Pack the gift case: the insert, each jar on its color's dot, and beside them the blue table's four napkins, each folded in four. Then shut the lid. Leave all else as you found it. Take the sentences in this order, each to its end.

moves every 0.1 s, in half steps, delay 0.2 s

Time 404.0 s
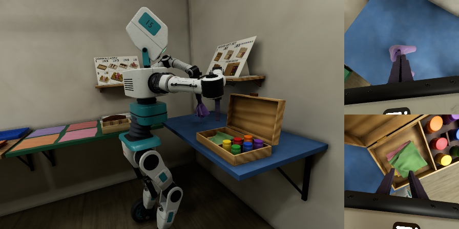C514 R563574501500600500473500404041e542518431 L550563586519590539591500457003e492480615

hold
hold
hold
hold
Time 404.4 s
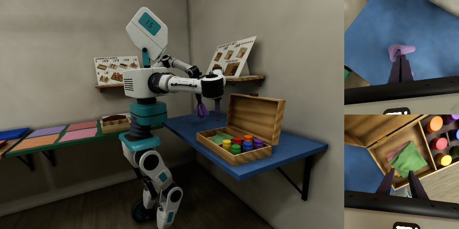C514 R563574501500600500473500404041e541518430 L550563585519590539590500457003e492480615

hold
hold
hold
hold
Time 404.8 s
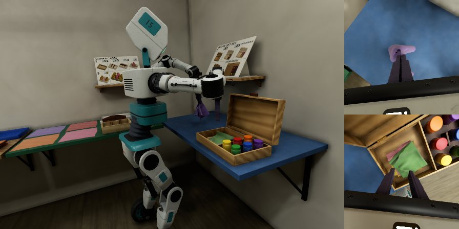C514 R563574501500600500473500404041e541518430 L550563585519590539590500457003e492480615

hold
hold
hold
hold
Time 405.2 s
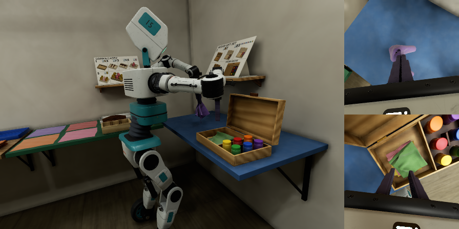C514 R563574501500600500473500404041e541518430 L550563586519590539590500457003e492480615

hold
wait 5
L502504503
L503510510
L505516518
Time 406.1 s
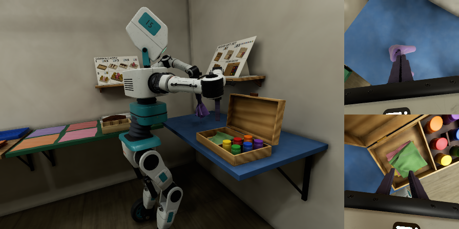C514 R563574501500600500473500404041e541518430 L550563586519590539590500457003e492480615

L507522521
L510528526
L510530531
L510532534
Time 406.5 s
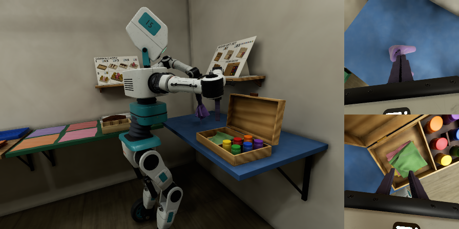C514 R563574501500600500473500404041e541518430 L551566589519590539590500457003e493482617

L511532535
L512530537
L511530535
L511530535
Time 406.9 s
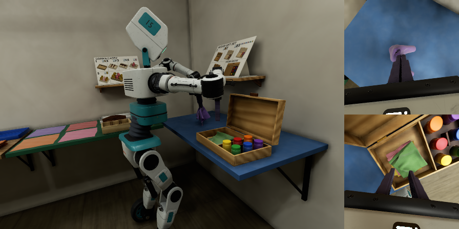C514 R563574501500600500473500404041e541518430 L554573596519590539590500457003e493486620

L511530535
L511530535
L511530535
L511530535
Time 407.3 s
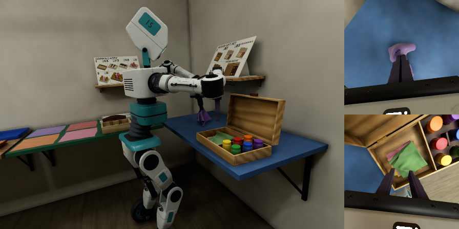C514 R563574501500600500473500404041e541518430 L556580604519590539590500457003e493490624

L513530536
L513530536
L511530535
L509530536
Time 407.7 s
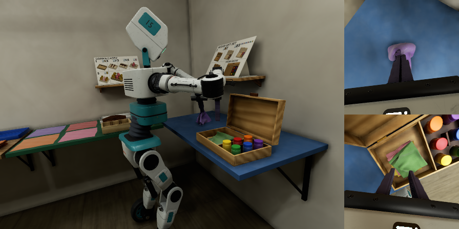C514 R563574501500600500473500404041e541518430 L558587612519590539590500457003e492494627

L512528537
L512526537
L513526539
L513526539
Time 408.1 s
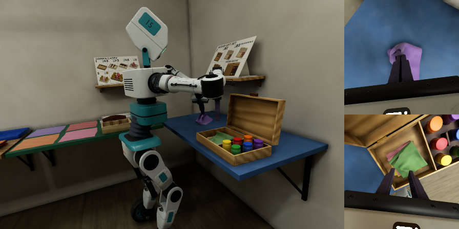C514 R563574501500600500473500404041e541518430 L561593620519590539590500457003e492499630

L513526539
L513526539
L512524537
L510522534
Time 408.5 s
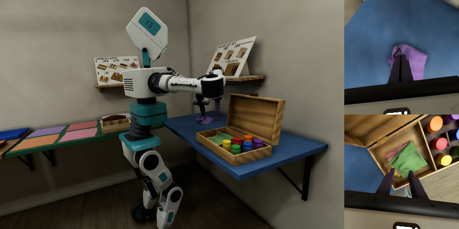C514 R563574501500600500473500404041e541518430 L564599628518590539590500457003e492504632

L508518527
L507514521
L505510513
L502506508
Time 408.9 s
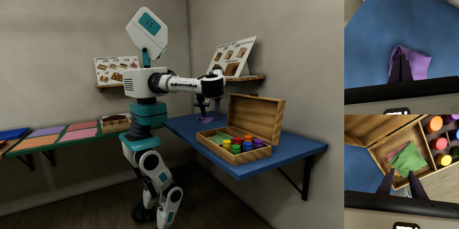C514 R563574501500600500473500404041e541518430 L566604636518590539590500457003e492508634

hold
L500500500
hold
hold
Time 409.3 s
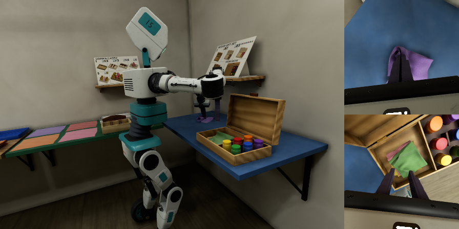C514 R563574501500600500473500404041e541518430 L566605638519590539590500457003e491509634

hold
hold
L499502498
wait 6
L500500500500500500519
hold
hold
hold
hold
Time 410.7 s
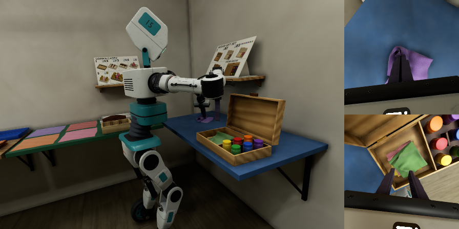C514 R563574501500600500473500404041e541518430 L566605637519590539590500457003e491509634

hold
L501500502500500500504
L500498500
L500492500500500500504
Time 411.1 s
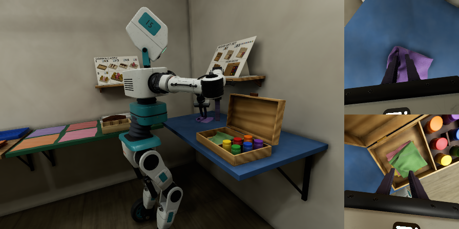C514 R563574501500600500473500404041e541518430 L566605637519590539590500457022e491509634

L500486500
L500478500
L502466499
R497500506 L498466501e497476502
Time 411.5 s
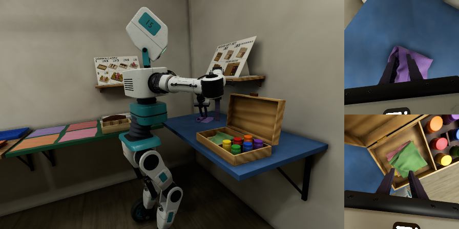C514 R563574501500600500473500404041e541518430 L566604637519590539590500457030e491508634

R495502519 L493478504498500501500e496482505
R493504536 L488486507495498503500e490484510
R490506552 L484484509493498504500e488490516
R484506566 L481480511493498504500e479488523
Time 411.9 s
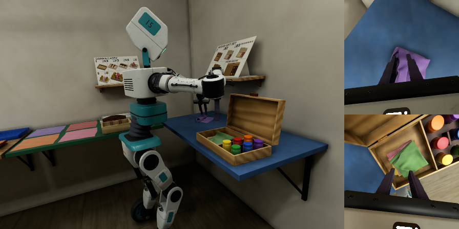C514 R563574503500600500473500404041e543519432 L566597637519590539590500457030e490504635

R480508582 L475476512490498503500e476484527
R479508592 L471470514487498505500e473482529
R480508594e549514592 L470470517488498507500e472482527
R480512591e541502589 L469474515488498507500
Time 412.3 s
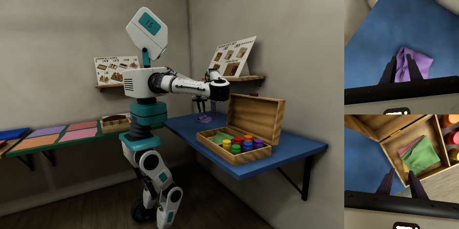C514 R559575517500600500473500404041e553525445 L561593640516593534591500459030e486500640

R486512593502498499500e536492588 L468474513490498506500
R493516593502496499500e529492592 L467476514490498506500
R501518591500494500500e521500587 L465478515490498506500
R505520591502494499500 L465478515490500506503
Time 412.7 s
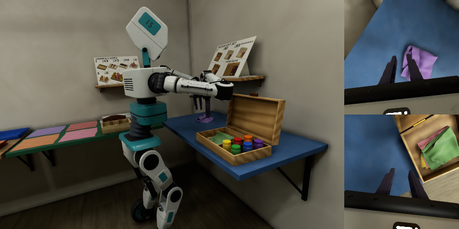C514 R555578538500600500474499404041e563527465 L555587643511596526592500460030e479497646

R508522592502494499500 L462482514491500505500
R511522593502492499500 L462484514490498503505
R511524593502492499500 L460486515490498503500
R513524592502492499500 L458486515491498505500
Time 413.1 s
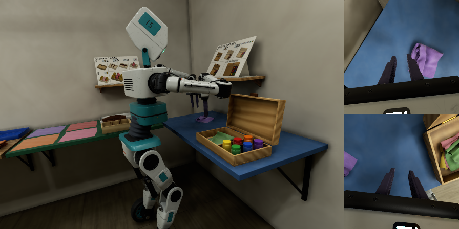C514 R556582558500600499478499403041e566528485 L547582646508598518592500460033e472495651

R513524592502492499500 L457486513491500505500
R513522592503492501500 L459486514491500505504
R511524593503492501500 L459488514491500505500
R514528591503494498500 L459488514491498505500
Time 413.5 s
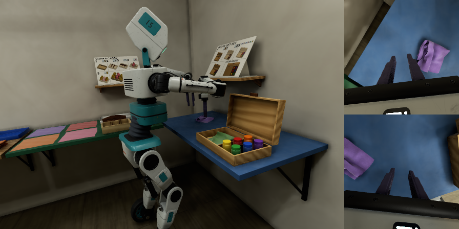C514 R558587578500600499484499401041e564529505 L538579649505599512592500461035e463494657

R516532590503496498500 L459488514491498505500
R517534580502496499500 L462488514491500505503
R517534564 L467488511493500504500
R516530548 L474492508495500503500
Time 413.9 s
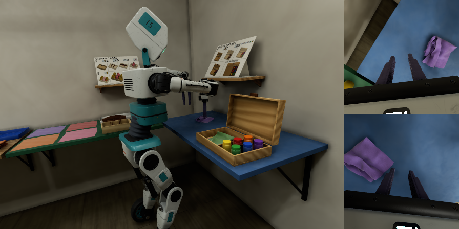C514 R561593598499600499488499401041e557529524 L529576652502600505593500462039e455493661

R512524534503500498500 L482494505497500502500
R510516522 L489496504
L495498503498500501500e497494499
hold
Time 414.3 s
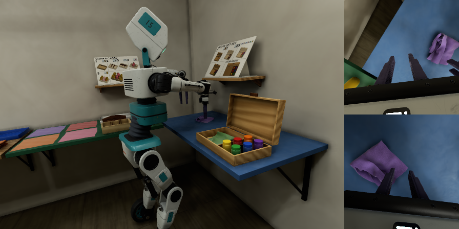C514 R564600609499600499489499401041e548529537 L523574654500600501592500462042e449494663

hold
R500504500500498500500
R499508503500496500500
R499512503500492500500
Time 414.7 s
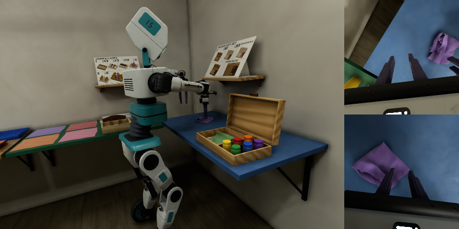C514 R564601610500600500489500401041e547529537 L522574654500600500592500462042e449493662

R498516501500490500497
R498516501500490500500
R499516503500490500500
R501512502500492500500
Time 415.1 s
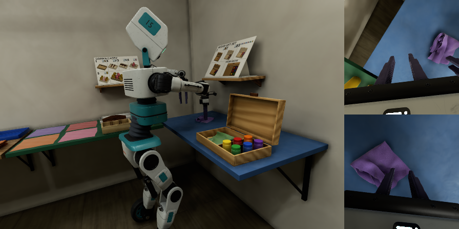C514 R564603611500600500494500400041e547530538 L522574654500600500592500462042e449493662

R500510500500494500500
hold
hold
hold
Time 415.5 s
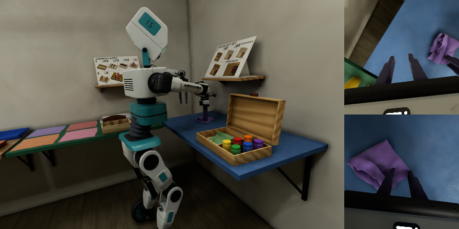C514 R564606611500600500501500400038e546532539 L522574654500600500592500462042e449493662

R500502500
R500504500
R500506500
R500506500
R500508500
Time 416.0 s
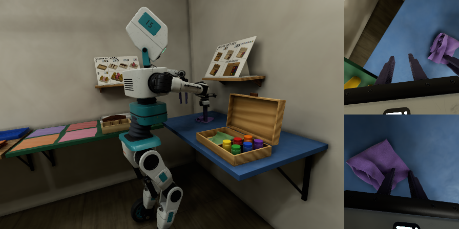C514 R564607611500600500501500400038e546532539 L522574654500600500592500462042e449493662

R500508500
R500506500
R500506500
hold
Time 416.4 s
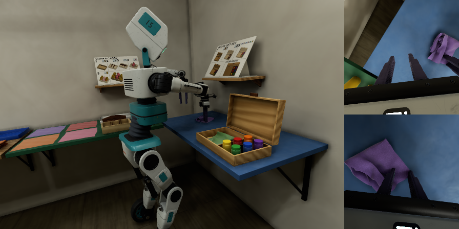C514 R564608611500600500501500400038e545533539 L522574654500600500592500462042e449493662

R500502500
R500504500
R500506500
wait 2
R500506500500500500495
hold
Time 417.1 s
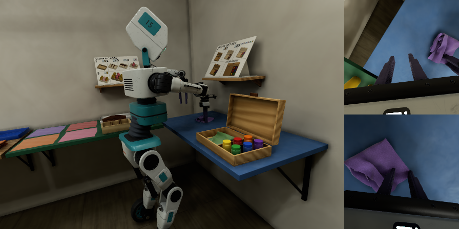C514 R564609611500600500501500400038e545533539 L522574654500600500592500462042e449493662

hold
hold
R499508498
hold
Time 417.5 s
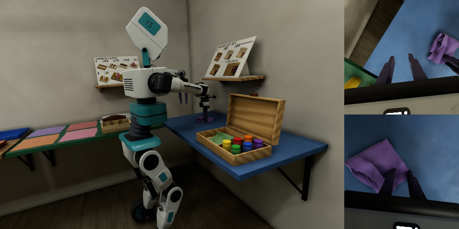C514 R564609611500600501501501400033e545533539 L522574654500600500592500462042e449493662

R499506498498500501497
hold
hold
hold
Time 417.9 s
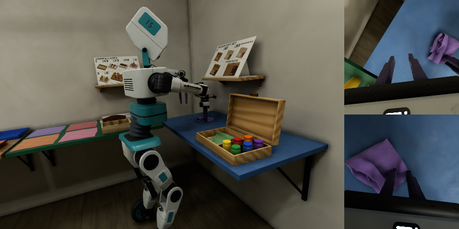C514 R564609612500600501501501400030e545533539 L522574654500600500592500462042e449493662

R501508497497500499495
hold
R500506496
hold
R500506496498500501496
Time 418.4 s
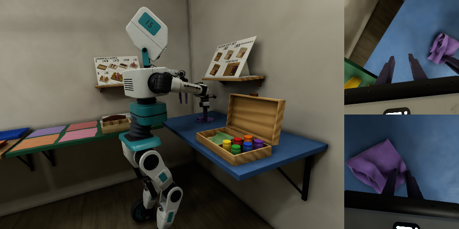C514 R564609612500600500501500400025e545533539 L522574654500600500592500462042e449493662

hold
hold
hold
R501508497498500501496
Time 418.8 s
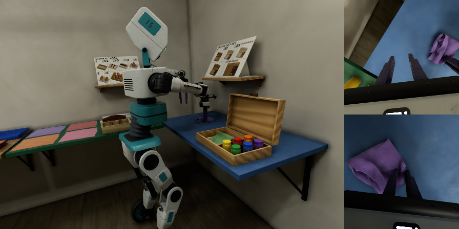C514 R564609612500600500501500400022e545533539 L522574654500600500592500462042e449493662

hold
hold
hold
R500506496499500498496
hold
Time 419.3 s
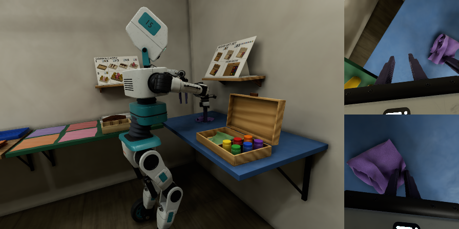C514 R564609612500600501501501400018e545533539 L522574654500600500592500462042e449493662

R501508497
hold
R501506497498500501493
R501506497498500501493
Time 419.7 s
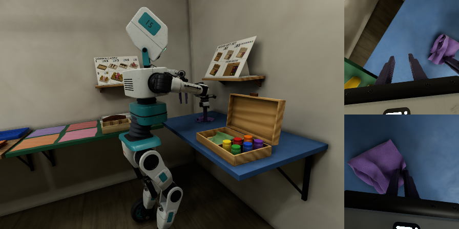C514 R564609612500600501501501400014e545533539 L522574654500600500592500462042e449493662

R500506496498500501495
hold
hold
hold
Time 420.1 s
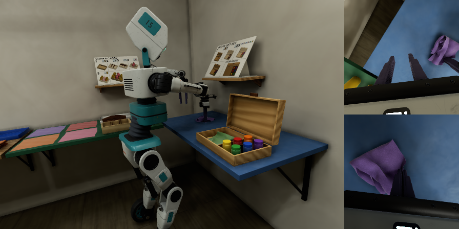C514 R564609612500600501501501400002e545533539 L522574654500600500592500462042e449493662

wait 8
R500496496
R498488492
R496480484499502498500
R494478473500504500500
R489482456498508501500
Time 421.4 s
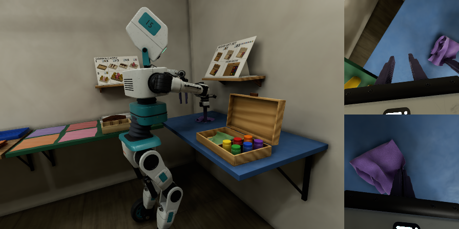C514 R564608611500600500501500400002e546533538 L522574654500600500592500462042e449493662

R484486443498510501500
R481490437498510501500
R480494436497510502500
R478496437497510502500
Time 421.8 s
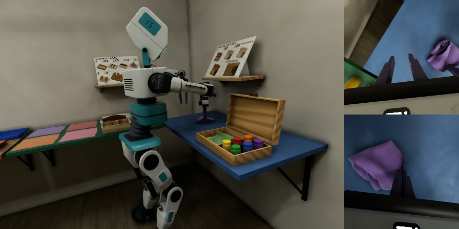C514 R562604602501600500496500400002e554533527 L522574655500600500592500462042e449493662

R478498437498508501500
R478498437499506503500
R478500437499506503500
R478500437498508501500
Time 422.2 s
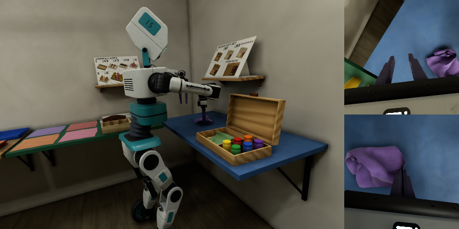C514 R557602588501600499489500401002e560534514 L522574655500600500592500462042e449493662

R480500436498508501500
R481498437498508501500
R479498438498508501500
R478498437498506501500
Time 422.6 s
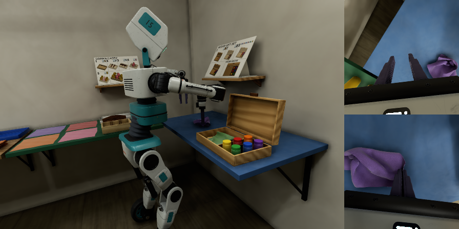C514 R552602574501600499484500401002e563535500 L522574654500600500592500462042e449493662

R478500437499506503500
R479500438499508503500
R479498438498508501500
R479498438498506501500
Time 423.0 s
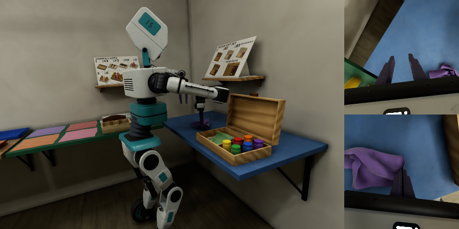C514 R548602560500600499479500402002e564536487 L522574654500600500592500462042e449493662

R479498438500506500500
R483500445500506500500
R484500456498506501500
R489500467498504501500
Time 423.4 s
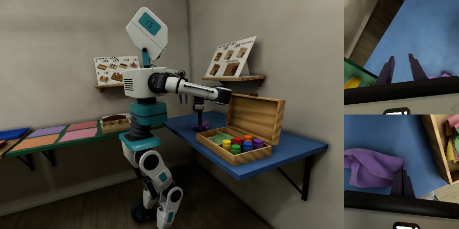C514 R543601547500600500474500404002e563535474 L522574654500600500592500462042e449493662

R492498477
R498500488498502501500
hold
hold
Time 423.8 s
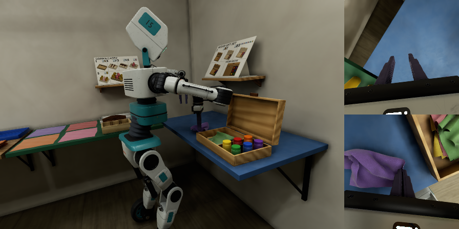C514 R541601539500600499471499404002e561535467 L522574654500600500592500462042e449493662

hold
R500500500502500499500 L501504486500504500500
R500500500503500501500 L505508472500508500500
R500500500504500503500 L508510457500512500500
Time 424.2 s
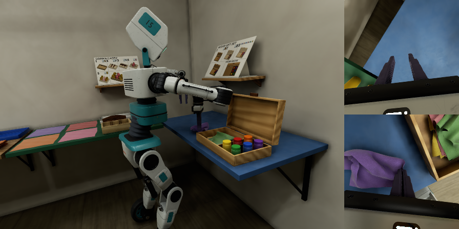C514 R541601538500600499470498405002e561535467 L522574654500600500592500462042e449493662

R500500500505502502500 L512512443500516500500
R500500500506502503500 L512518427500522500500
R500500500508502502500 L515520416500524500500
R500500500508502502500 L516522411500526500500e546496479
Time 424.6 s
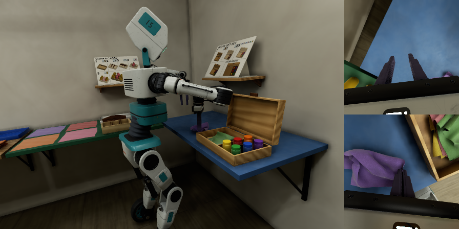C514 R541601538499600501470501405002e561534465 L524576645500600500589500454042e452493661

R500500500509500504500 L516520411500526500500e550496474
R500500500507500505500 L515522409498526501500e550504474
R500500500507502505500 L515522409498526501500e552506471
R500500500508502502500 L516522411499526498500e552504466
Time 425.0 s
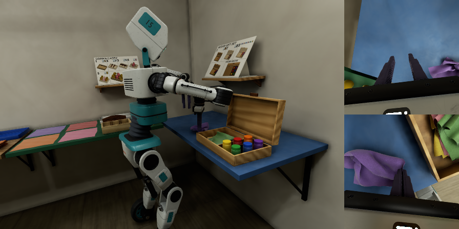C514 R541601538496600508469506405002e559534460 L527581627500600501578501437042e462493657

R499500498508500502500 L516520411499526498497
R500500500509502504500 L514522412500526500500
R500500500509502504500 L515524413500526500500
R500500500508500502500 L515532416499526498500
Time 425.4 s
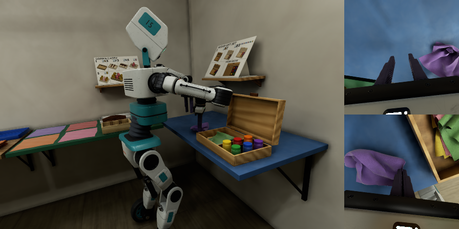C514 R541601538494599513468511406002e557533455 L531585607500600500564500423042e474494649

R500500500506500503500 L514538423497524499500
R500500500506502503500 L512542436497520499500
R500500500506502503500 L510540448499516498500
L507530464500512500500e523512471
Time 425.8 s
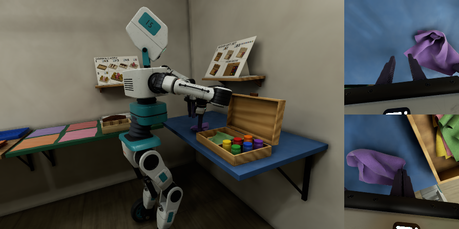C514 R541601538491598519467515407002e555532451 L534592588500600500548500412039e486499639

R500500500503500501500 L504522475500508500500
L502512487
L500504496500502500500
hold
